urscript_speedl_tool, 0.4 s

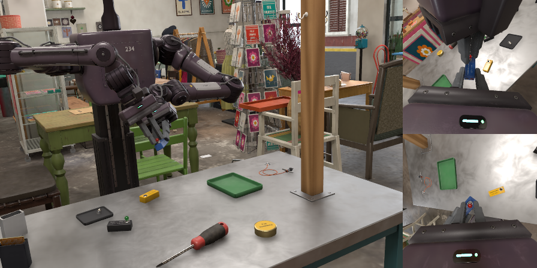R -156 303 1158, 44 90 -4, -76 35 -55, 18. L -145 318 1195, 11 53 -84, -88 45 17, 24. Camera 1337, -2 25 97, 100 7 0

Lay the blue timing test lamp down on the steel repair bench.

speedl(in_tool([0.001, 0.001, -0.001, 0.00, 0.01, -2.08]), a=5) # right
rq_move(214) # right
speedl(in_tool([0.000, 0.000, 0.000, 0.00, 0.00, 0.00]), a=5) # left
rq_move(255) # left
